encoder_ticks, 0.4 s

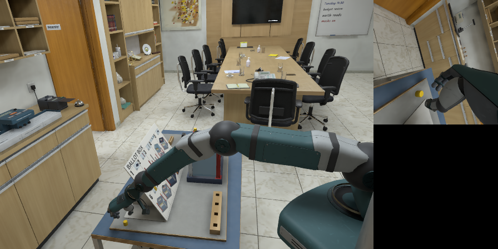R joints -43 79 53 5 -38, 619 510 76, 38 -15 -91, 30 95 -2, 33, tips 15 23 125, 21 71 126, 4 71 125. Torso joints 817. Base. Camera -197 587 807, 83 -39 -41, -44 -90 -4
1559,2949,2656,2109,1618,33,15,23,125,21,71,126,4,71,125,817,0,0,2048

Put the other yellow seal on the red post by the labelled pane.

1559,3019,2586,2110,1622,33,15,24,124,21,71,126,5,71,126,817,0,0,2048
